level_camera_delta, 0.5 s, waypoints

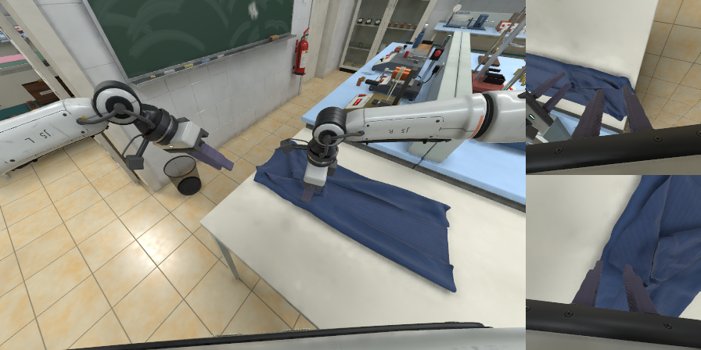R 144 455 336, 3 99 10, 32 -11 94, 37. L -112 351 354, 52 82 24, -81 39 43, 33. Base. Head -3 48. Camera 1332, 0 74 67, 100 0 0

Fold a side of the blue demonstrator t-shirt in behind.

R497511500499499500500 L500500500 B500500500
